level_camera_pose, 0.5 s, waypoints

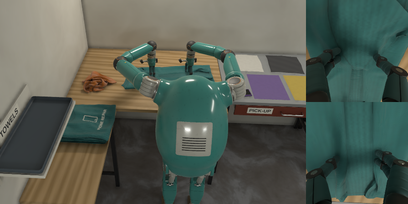R 272 1253 1872, 0 100 0, -9 0 100, 84, tips 0 -51 146, 12 50 147, -12 50 147. L -6 1240 1848, 0 100 1, -10 -1 99, 79, tips 0 49 146, 12 -47 147, -12 -48 147. Base. Camera 2074, 0 63 78, 100 0 0
R568813718500600500491500600084t500500500i500500500m500500500 L499810712500600501490499599079t500500500i500500500m500500500 B500500500

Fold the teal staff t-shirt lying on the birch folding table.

R568814718500600500491500600086t500499500 L499811712500600501490499599079
